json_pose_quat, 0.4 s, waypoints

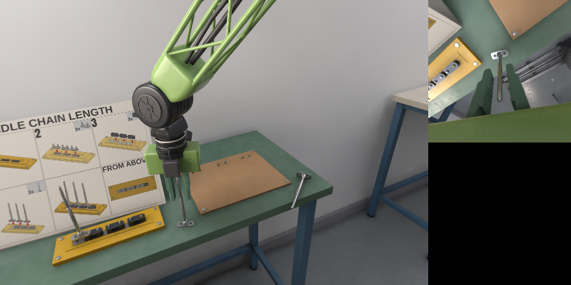R 932 172 904, 0 1 -100, -81 -59 0, 24. Base. Camera 568 488 1299, 55 -69 -47, -81 -58 -8
{"arm": {"position": [0.932, 0.172, 0.904], "rotation": [0.003, -0.892, 0.452, 0.003], "gripper": 0.024}, "base": [0.000, 0.000, 0.000]}

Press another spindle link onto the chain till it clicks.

{"arm": {"position": [0.932, 0.171, 0.904], "rotation": [-0.003, -0.891, 0.454, 0.001], "gripper": 0.000}}
